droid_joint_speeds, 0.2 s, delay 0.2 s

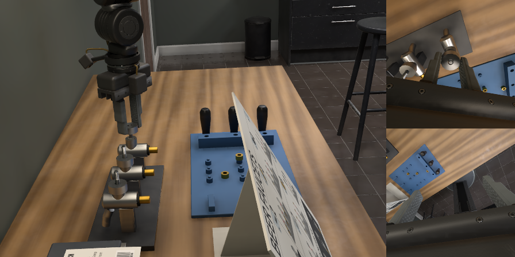R joints 150 -9 -131 96 -29 54 -157, 456 20 511, 0 0 -100, 0 -100 0, 110. L joints 84 43 -109 72 -67 3 106, 568 423 135, 0 0 -100, -25 -97 0, 32. Torso joints 905. Camera 67 1291 552, 35 -85 -40, -93 -36 -5

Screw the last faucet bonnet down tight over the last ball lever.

[0.00, 0.00, 0.00, 0.00, 0.00, 0.00, 0.00, 0.00, -0.05, -0.03, 0.00, -0.07, 0.05, 0.00, -0.03, 1.00, 0.000]
